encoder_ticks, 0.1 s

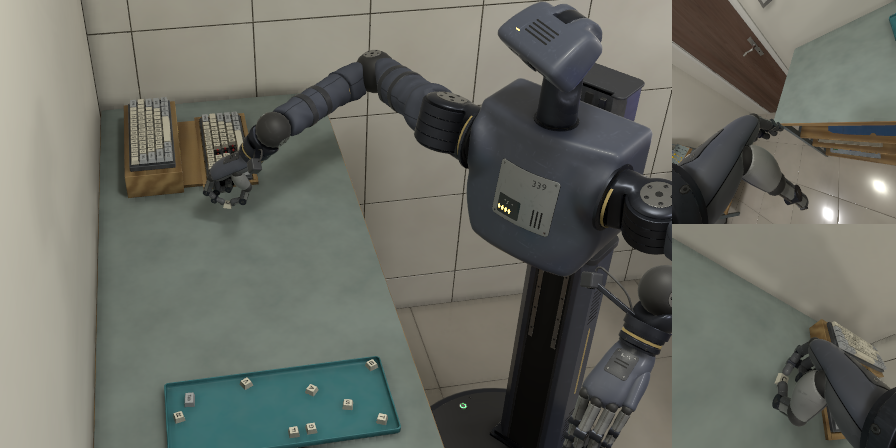R joints 107 119 -113 119 46 -69 65, 314 -612 58, 0 0 -100, 56 -83 0, 4, tips 18 33 106, 18 59 108, 6 45 63, -10 42 56, -22 42 51. L joints 78 83 -57 125 77 -80 41, 460 350 223, 0 0 -100, -100 0 0, 96, tips 15 12 123, 21 -106 124, 4 -106 125, -13 -107 122, -28 -104 102. Torso joints 680. Base. Camera 1397 694 1284, -59 -54 -61, -68 74 1
3265,3406,768,3403,2570,1264,2782,4,18,33,106,18,59,108,6,45,63,-10,42,56,-22,42,51,2936,2996,1396,3466,2919,1139,2515,96,15,12,123,21,-106,124,4,-106,125,-13,-107,122,-28,-104,102,680,0,0,2048

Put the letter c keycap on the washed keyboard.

3250,3484,807,3346,2638,1350,2605,0,18,40,103,20,53,105,6,46,63,-11,43,56,-21,41,52,2935,2995,1395,3467,2917,1140,2516,96,15,12,123,21,-106,124,4,-106,125,-13,-107,122,-28,-104,102,681,0,0,2048
